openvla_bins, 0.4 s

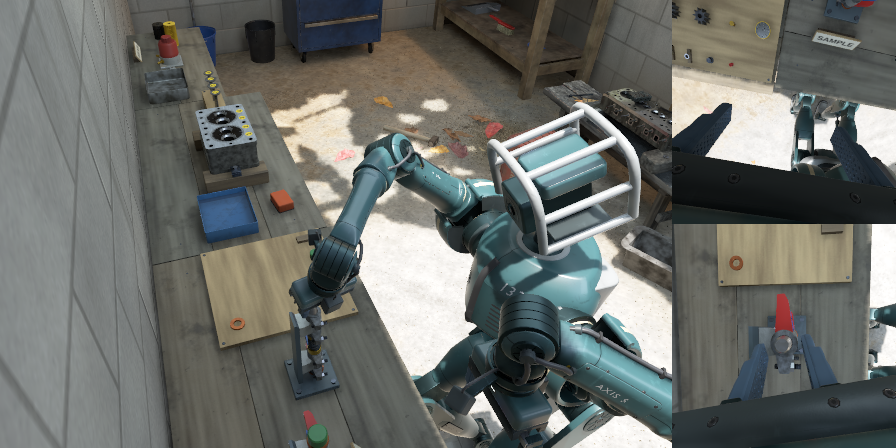R -41 160 1056, -19 50 85, 86 -33 39, 38. L 213 274 738, 0 76 65, -29 -62 73, 110. Base. Camera 1844, 0 -76 -65

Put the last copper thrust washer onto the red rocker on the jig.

105 101 123 136 103 114 129 128 128 128 128 128 128 255 128 128 128
